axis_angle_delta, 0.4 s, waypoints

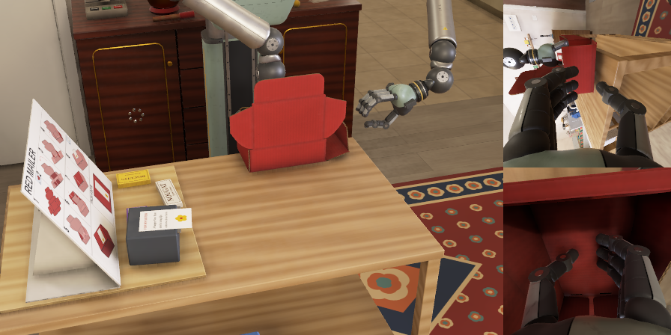R 483 -39 21, 0 0 -100, -100 0 0, 27, tips 0 -23 145, 23 22 146, 0 22 147, -23 22 147. L 464 248 74, 2 -93 -36, 7 36 -93, 27, tips 0 23 145, 23 -22 147, 0 -21 146, -23 -22 147. Base. Camera 2059 -471 934, -84 20 -51, 24 97 -2

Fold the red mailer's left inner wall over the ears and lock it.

right position: -0.1 -0.1 -1.0; rotation: 0.60 -0.75 -0.27 0.4; gripper: 3.0; thumb: 0.0 -0.1 0.0; index: 0.0 0.4 0.2; middle: 0.0 0.2 0.1; ring: 0.0 -0.1 0.0
left position: -5.6 -0.7 -1.4; rotation: 0.23 -0.96 -0.16 33.8; gripper: 2.7; thumb: 0.0 0.1 0.1; index: 0.0 0.0 0.0; middle: 0.0 0.0 0.0; ring: 0.0 -0.1 0.0
base: 0.0 0.0 0.0
